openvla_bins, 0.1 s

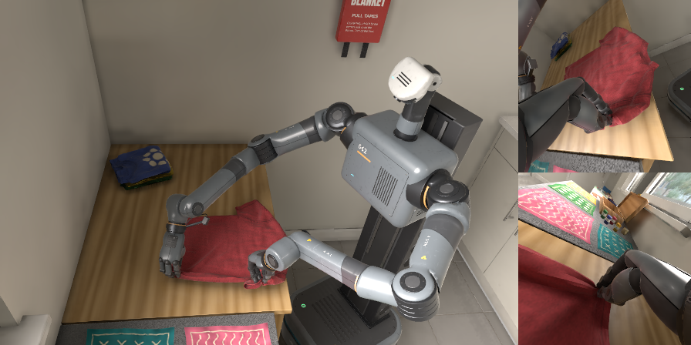R -269 326 1314, -5 84 54, -19 52 -83, 0, tips 16 38 124, 24 50 125, 6 51 125, -13 48 121. L 15 332 1282, -4 84 54, 52 48 -71, 0, tips 16 -38 124, 24 -50 125, 6 -51 125, -13 -47 121. Base. Camera 1156, 8 -76 -65

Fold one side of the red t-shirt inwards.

128 126 128 125 128 128 0 128 128 128 128 128 128 128 128 128 128 128 128 128 121 130 124 128 127 0 128 128 128 128 128 128 128 128 128 128 128 128 128 128 128
